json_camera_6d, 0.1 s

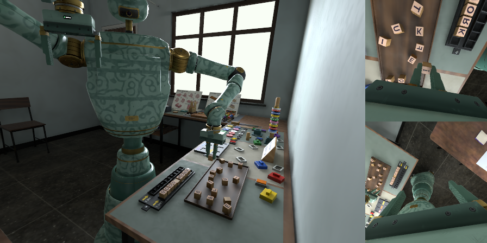R -304 -168 491, -4 97 25, -96 3 -27, 110. L 135 162 825, -3 97 25, -86 -16 49, 21. Base. Camera 437, 4 -97 -24
{"right": {"position": [-0.304, -0.168, 0.491], "rotation": [0.270, 0.248, -0.930, -0.962, 0.029, -0.272], "gripper": 0.110}, "left": {"position": [0.135, 0.162, 0.825], "rotation": [-0.513, 0.197, -0.836, -0.858, -0.156, 0.489], "gripper": 0.021}, "base": [0.000, 0.000, 0.000]}

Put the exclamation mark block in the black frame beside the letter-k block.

{"right": {"position": [-0.304, -0.168, 0.491], "rotation": [0.270, 0.248, -0.930, -0.962, 0.030, -0.272], "gripper": 0.110}, "left": {"position": [0.079, 0.165, 0.808], "rotation": [-0.505, 0.199, -0.840, -0.862, -0.155, 0.482], "gripper": 0.013}, "base": [0.000, 0.000, 0.000]}
